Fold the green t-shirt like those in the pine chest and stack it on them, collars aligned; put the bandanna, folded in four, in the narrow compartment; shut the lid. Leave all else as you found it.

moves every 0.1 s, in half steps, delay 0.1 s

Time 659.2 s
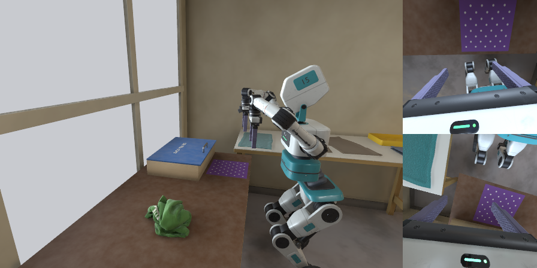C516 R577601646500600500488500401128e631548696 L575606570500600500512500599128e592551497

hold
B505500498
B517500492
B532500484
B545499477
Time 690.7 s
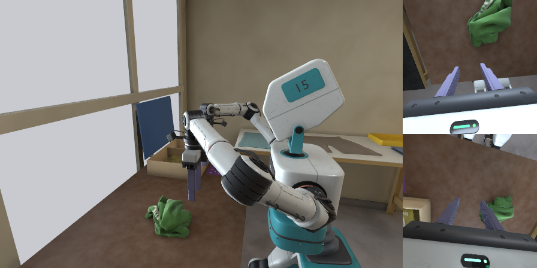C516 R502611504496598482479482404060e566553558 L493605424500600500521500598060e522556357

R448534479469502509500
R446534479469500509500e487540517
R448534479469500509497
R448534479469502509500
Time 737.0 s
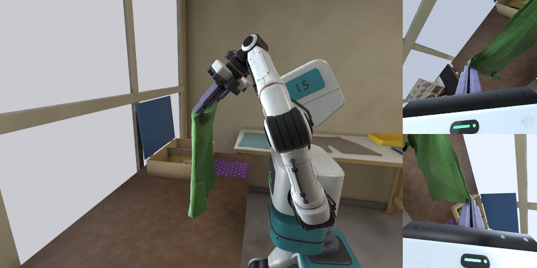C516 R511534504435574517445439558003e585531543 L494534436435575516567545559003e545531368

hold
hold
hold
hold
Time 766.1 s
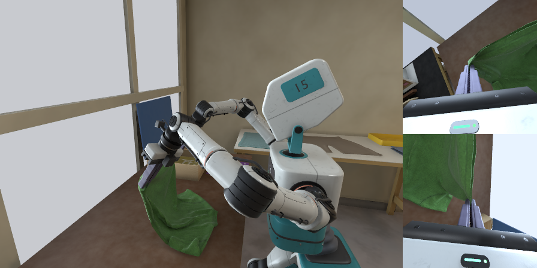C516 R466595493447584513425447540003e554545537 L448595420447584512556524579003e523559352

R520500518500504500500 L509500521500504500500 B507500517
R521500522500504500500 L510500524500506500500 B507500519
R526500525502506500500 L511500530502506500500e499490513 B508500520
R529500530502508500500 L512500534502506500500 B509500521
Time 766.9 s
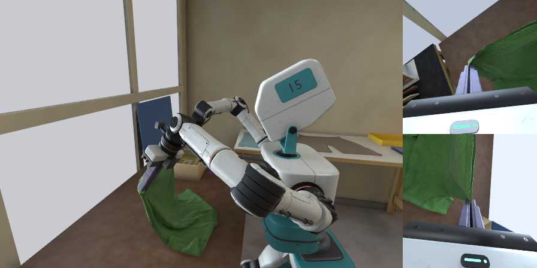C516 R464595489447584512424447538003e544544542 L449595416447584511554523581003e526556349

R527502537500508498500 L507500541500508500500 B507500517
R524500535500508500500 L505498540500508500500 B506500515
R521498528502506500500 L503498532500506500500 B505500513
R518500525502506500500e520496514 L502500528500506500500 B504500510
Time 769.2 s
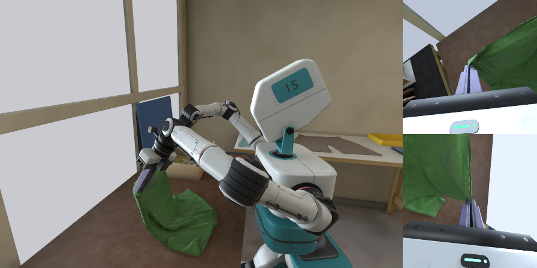C516 R450602496448585507421449534003e534550548 L442601422449585507551524583003e521556357

R450526505498492498500 L476528501498492498500
R452528505498492500500e480516492 L474528502498492498500
R454530504500490500500 L474528504498492500500
R456530504500490498500 L474530502498492500500
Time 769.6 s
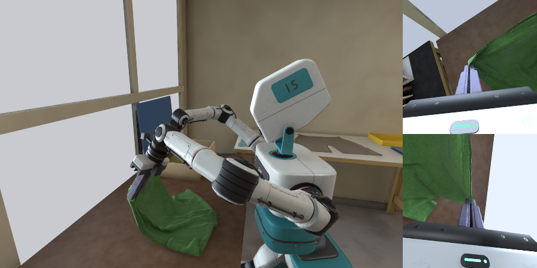C516 R439608497449586503418451529003e528555546 L436608423449586503546525585003e517559362

R456530504498490498500 L472532502500492498500
R458530503500492500500 L470534503502494498500
R460532503 L468534505502496500500
R462536503502496500500 L468536503502496500500
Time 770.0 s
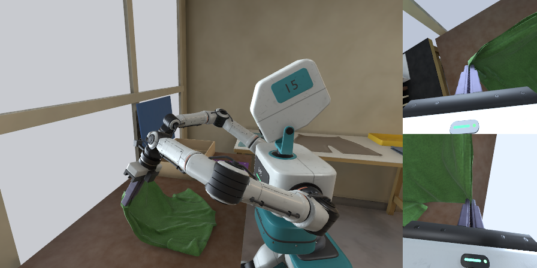C516 R429615498450587500416452524003e523560544 L430615423450587500542524587003e513562367

R462538503502496500500 L464538504502494500500
R464540504502496500500 L462540503502494500500
R466540504502496500500 L462540503502496502500
R466542502502496500500 L464540502504496501500
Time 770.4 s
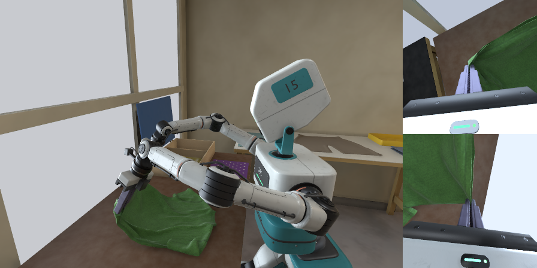C516 R421624499451587500415452521003e517565540 L422624424451587499539522589003e509568372

R467542501502496502500 L466542502504496499500
R469542501504496501500 L466544502502494500500
R470542503504496499500 L467544501502494500500
R471544500502496500500 L469542501502496500500
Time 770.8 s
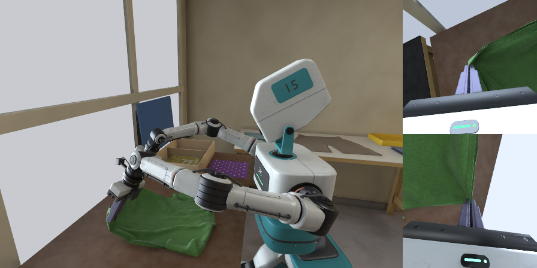C516 R414633499452587500414452518003e513571536 L414633424452588500536520591003e506575377

R473544500 L471542500502496500500
R476544501502498500500 L476542501504494501500
R476544501502496498500 L476544501504494501500
R477544499 L477546499502494500500
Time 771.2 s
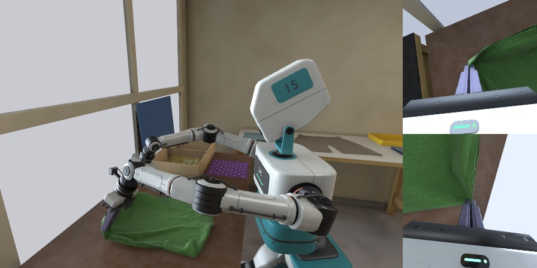C516 R407644499453588500413453515003e508580529 L407644424452588500532517593003e503584385

R479542499502498500500 L480542501502496500500
R488526501 L487524499502496500500
L496508499
hold
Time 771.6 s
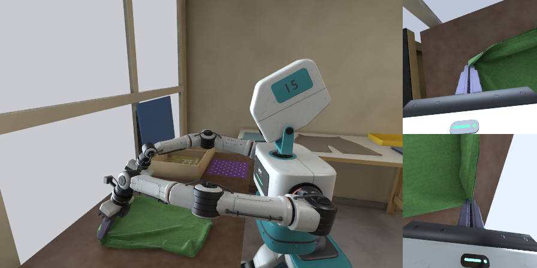C516 R404650499453588500413453514003e506585526 L404650424453588500529516594003e503588389

hold
hold
hold
hold
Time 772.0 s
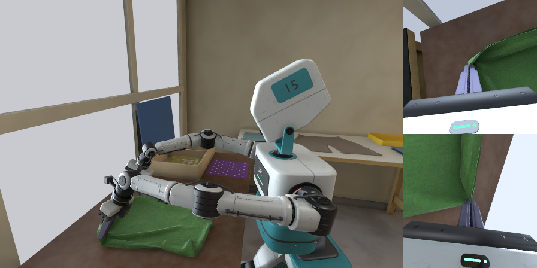C516 R404650499453588500413453514003e506584526 L405650424453588500529516594003e503588389

hold
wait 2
R498510511500500498500 L498506492
R497520521 L496512484
R496520519500498498500 L496512484
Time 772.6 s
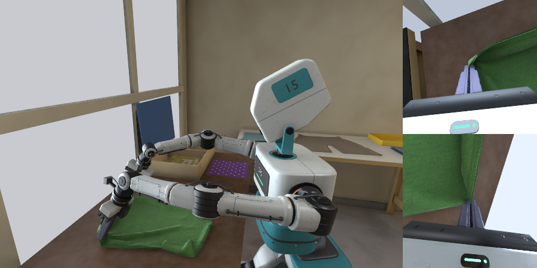C516 R404652501454589500412454514003e506585526 L404651423453588500529516594003e503588389

R497510515500500498523 L498506490
R500504508 L499502494
hold
hold
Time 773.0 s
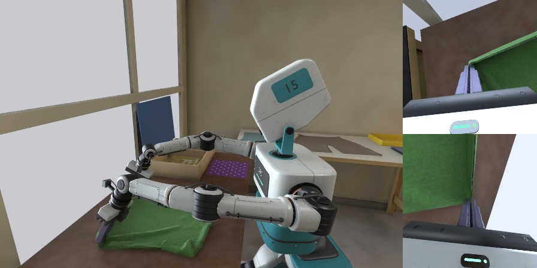C516 R404654503455589500412455514007e506587526 L404652421453588500530516594003e502589387

hold
hold
hold
hold
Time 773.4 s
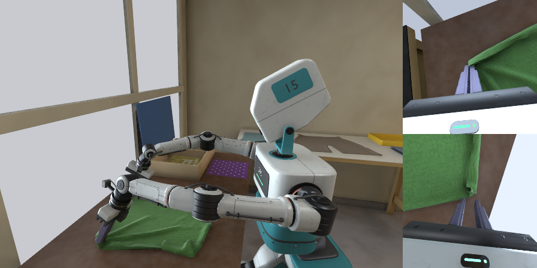C516 R404654503455589500412455514026e506587526 L404652421453588500529516594003e502589387

R498498498
R492484500500500502503
R484466502501500506504
R480450502500500508500
R482444500499496506506
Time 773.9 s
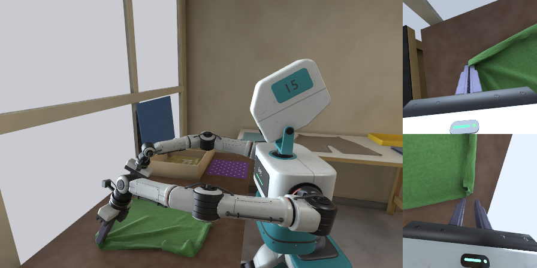C516 R402650503453588500413453514026e505586525 L404652421453588500529516594003e502589387

R495446497504486501500
R514454491507476496503
R533456484509470494500
R547456481509468494500
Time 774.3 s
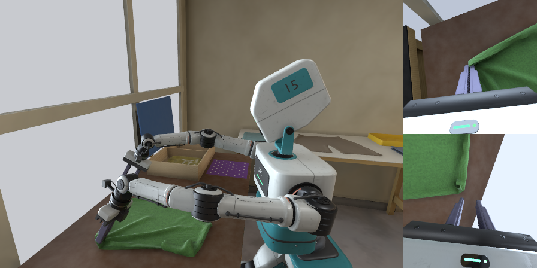C516 R402637502452588497412452501035e507580526 L404652421453588500529516594003e502589387

R558458477509470494500e526456541
R568460474508470492505e530456540
R578464472508470492500
R581466469506470492500
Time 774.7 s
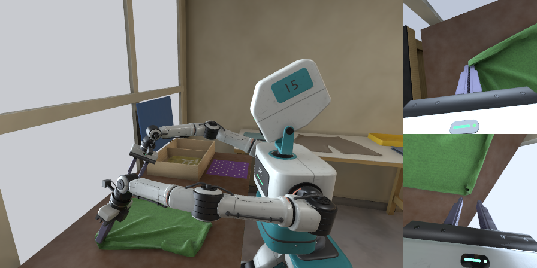C516 R414629498457590493412456479040e511573533 L404652421453588500530516594003e502589387

R583472469506470492500
R583478467508468492505
R580484465508468492500
R574490467508470492500
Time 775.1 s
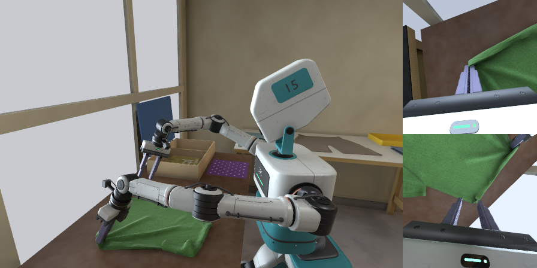C516 R432623491463592489418462456045e518567542 L404652421453588500530516594003e502589387

R570496464505470493500
R567500460503470493500e513490511
R564504457501470494500e510492508
R562504449501468494500
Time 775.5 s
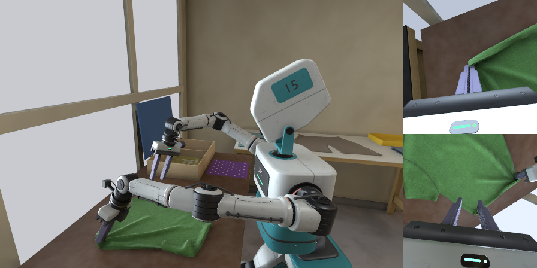C516 R448621483470594486429468437045e521564546 L404652421453588500530516594003e502589387

R561506445501468494500
R561506441501470494500
R559508435501470494500
R560512431501470494500
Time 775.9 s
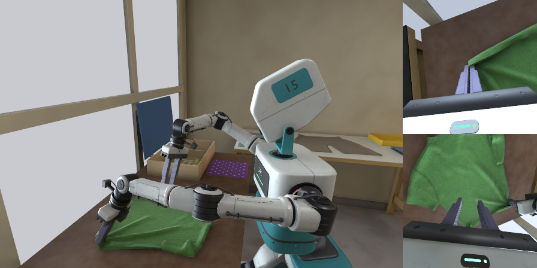C516 R462622471478595480445471422045e521564545 L404652421453588500529516594003e502589387

R559516427501470496500
R558518423501468496500e481496461
R558520421501468494500e479496453
R560524419501470494500
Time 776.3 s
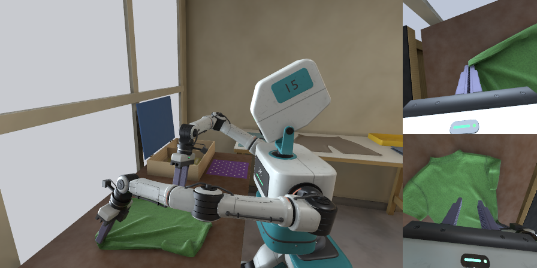C516 R475626455486596477464474410045e517563538 L404652421453588500529516594003e502589387

R559530417501470496500
R554530422501472496500
R534518451500482498500
R511506485
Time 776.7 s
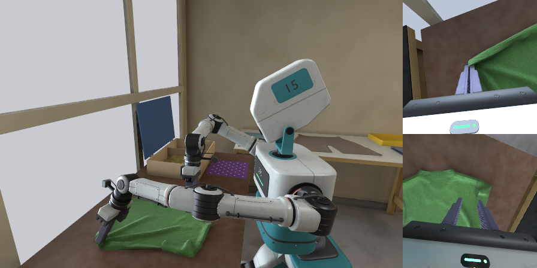C516 R489632436496597477486476404045e512565524 L404652421453588500529516594003e503589387

hold
hold
hold
hold
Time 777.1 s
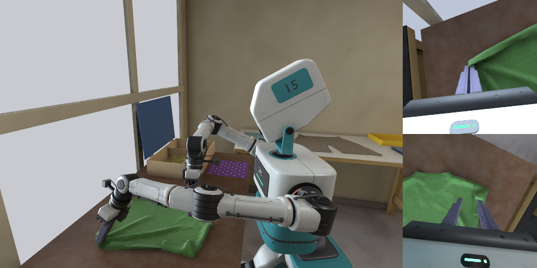C516 R490632436496597476487476404045e512565525 L404652421453588500529516594003e502589387

R500500498 L502500498
R501500496 L503500493 B500500497
R501500496 L502500491 B501500494
R503500495500498500500 L504500489500498500500 B501500491
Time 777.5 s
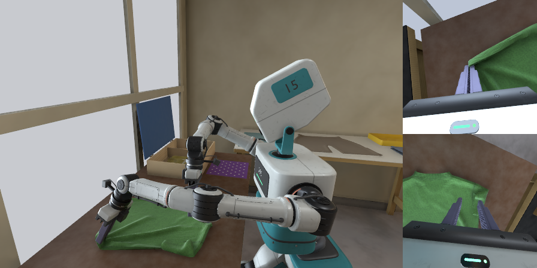C516 R490633436496597476487476404045e512565524 L404652421453588500530516594003e502589386

R504500491500496500500 L504500483 B502500488
R505500487500496500500 L507500478500496500500 B502500485
R505500485500496500500 L508500472500494500500 B502500483
R506500480500494500500 L510500465500494498500 B502500482
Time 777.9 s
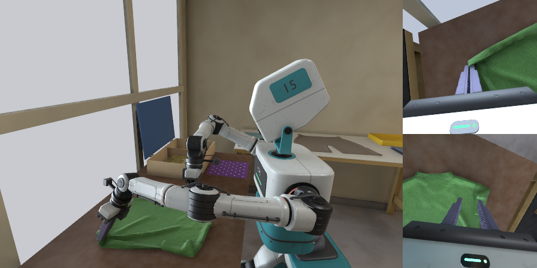C516 R489633438495597476485476404045e513565526 L404652425453588501531516594003e500588385

R507498476500494500500 L511500457500494498500 B503500480
R508500474500494498500 L509502451500494500500 B503500479
R508500472500492500500 L511500450500492500500e508482453 B503500478
R508500472500492500500 L513500448500492500500 B503500478
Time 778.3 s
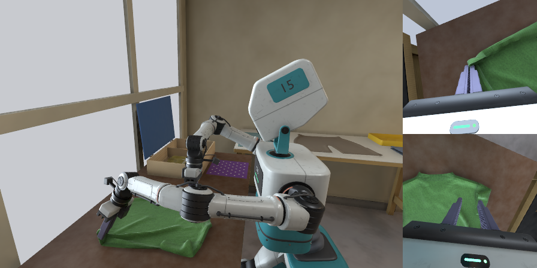C516 R489633439496597476484476404045e516566526 L403653427453588501533516593003e495586382

R510500471500492500500 L512500446500492500500 B503500478
R507500470500492500500 L511502442500492498500 B503500479
R507500468500490500500 L511498442500492498500 B503500480
R507500470500490500500e496496474 L510500446500492500500 B502500482
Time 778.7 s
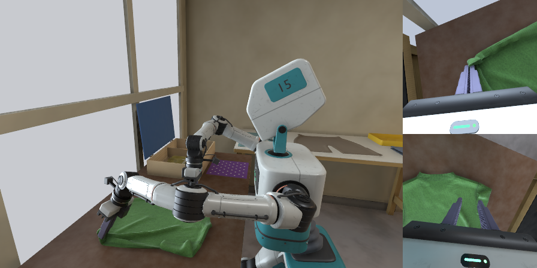C516 R489632439495597477484476404045e519566525 L403652427453588501533516593003e490582377

R506500472500492500500 L509502451500492500500 B502500484
R506500474500494500500 L510500453500492500500 B502500486
R505500478498494500500 L507500457500492500500 B502500488
R504500481498494500500 L506500464500494498500 B501500491
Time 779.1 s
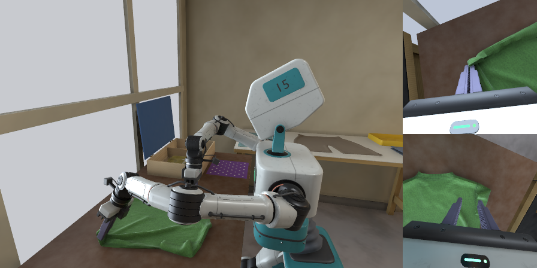C516 R489633438496597477485476404045e520565523 L403652425453588501532516593003e489581374

R503500485500496500500 L506500472500496498500 B501500494
R503500487 L505500476500496500500
R502500489500498500500 L501500479
R500500492500496500500 L501500485500498500500
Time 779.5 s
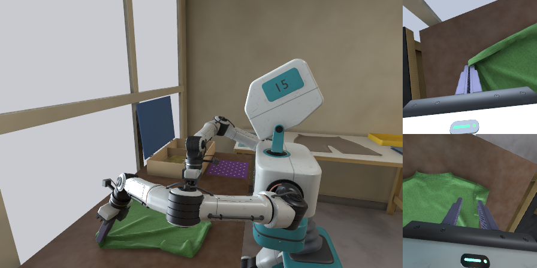C516 R489632436496597476486476404045e520566522 L404652422453588500530516594003e488581371

L500498492
L502500498
hold
R500500498 L500500498
hold
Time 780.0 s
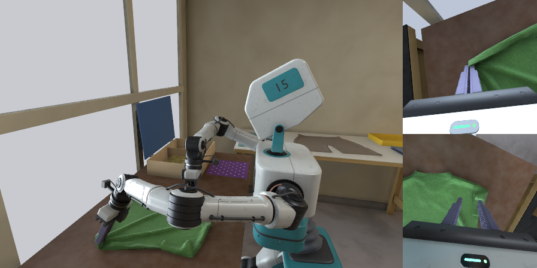C516 R489632435496597476488476404045e520566521 L404652420453588499530516594003e489581369

hold
hold
hold
R499506494501516496500
R496510491501532494500
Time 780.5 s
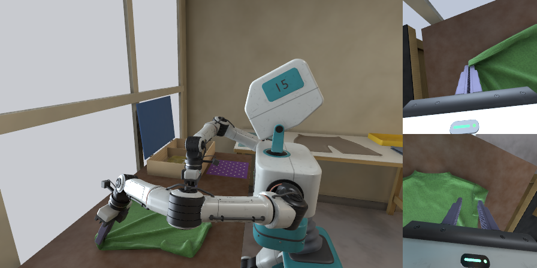C516 R489633435496597476486476404045e520566520 L404652420453588499530516594003e489581369

R495512489501536494500
R495512489503536493500
R495512487502536491500
R495512487500536492500
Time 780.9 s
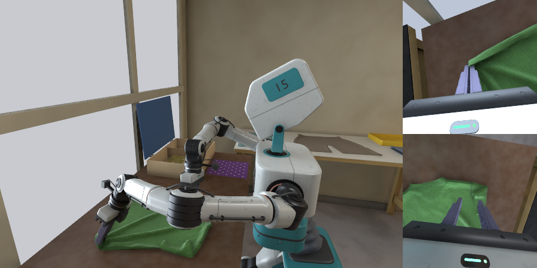C516 R488635433496598478462478410045e520565517 L404652420453588499530516594003e489581369

R497512488501536494500
R497512488503536493500
R495512489502536491500
R495514489500536492500
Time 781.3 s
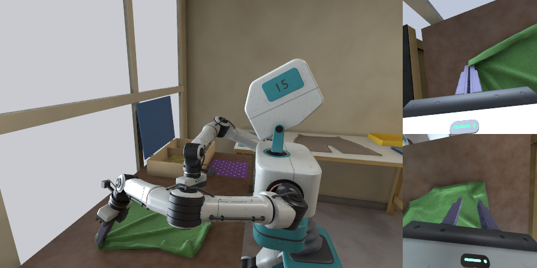C516 R487638430496598481435483426045e520565510 L404652420453588499530516594003e489581369

R495514489501536494500
R497512488501536494497e503492477
R497510488502536491500
R495512489502536491500
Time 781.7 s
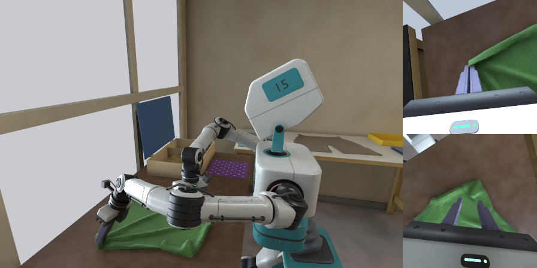C516 R487641427497598483418488444045e520564507 L404652420453588499530516594003e489581369

R495514489501536494500
R497512488501532494500
R498506492501520496500e494516493
R500502498e485534507
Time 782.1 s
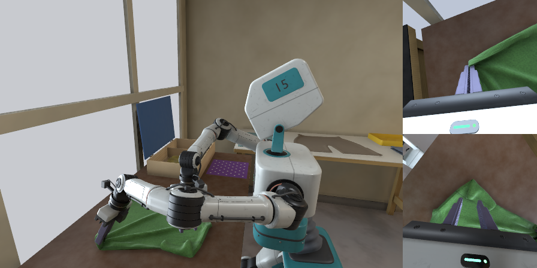C516 R486644425499599485405494470042e519566502 L404652420453588499530516594003e489581369

Re483542516
R500500500500500500500e484542512
R499504494500514498500e488536501
R496510491501528496500
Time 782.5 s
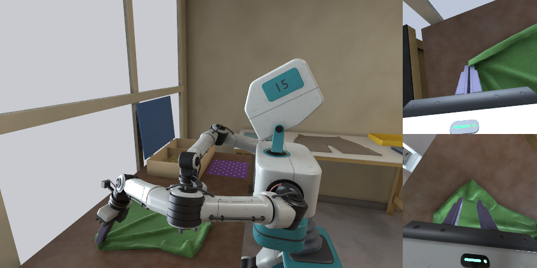C516 R486644424499599485404494472042e516573504 L404652420453588499530516594003e489581369

R497514488503534493500
R497512488502534491500
R498506492501522494500
R500502498500508498500
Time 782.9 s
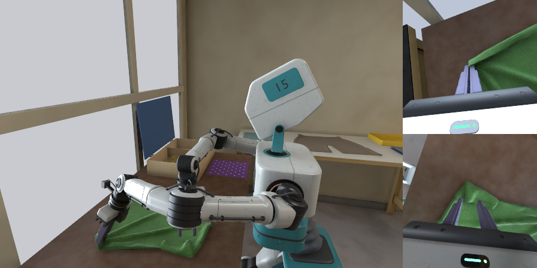C516 R485646422500599486400500495042e516576500 L404652420453588499530516594003e489581369

hold
hold
hold
Re497512503
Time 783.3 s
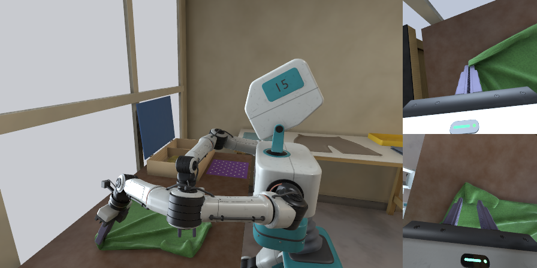C516 R485646422501599486400501499042e516576500 L404652420453588499530516594003e489581369

Re493526504
R500502498500500500504e495526503
R502514500502500502500e496522499
R504526501504500501500e497520495
